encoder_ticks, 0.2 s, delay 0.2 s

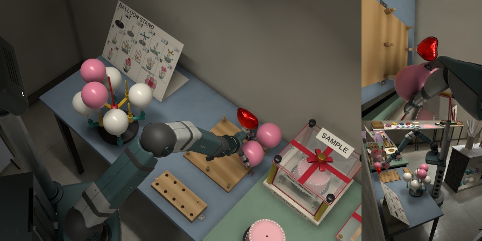R joints -26 47 96 -16 -55, 678 284 149, 59 -26 -77, 39 92 0, 96, tips 15 -13 123, 21 106 124, 4 106 125. Torso joints 637. Base. Camera 243 -533 1597, 11 57 -82, 98 -18 1
1750,2588,3143,1868,1428,96,15,-13,123,21,106,124,4,106,125,637,0,0,2048

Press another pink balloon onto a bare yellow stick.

1750,2585,3145,1865,1431,81,15,-6,124,21,98,126,4,99,125,637,0,0,2048
